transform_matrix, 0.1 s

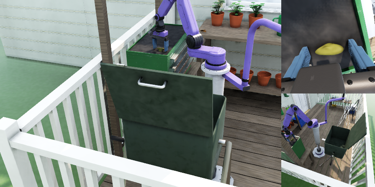R 156 -424 970, 0 0 -100, -51 86 0, 82. Camera 988 1410 1826, -29 -81 -52, -93 37 -6
matrix: -0.862 -0.507 -0.003 0.156 -0.507 0.862 -0.001 -0.424 0.003 0.001 -1.000 0.970; gripper: 0.082

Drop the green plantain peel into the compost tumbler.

matrix: -0.861 -0.508 -0.003 0.156 -0.508 0.861 -0.002 -0.424 0.004 0.000 -1.000 0.965
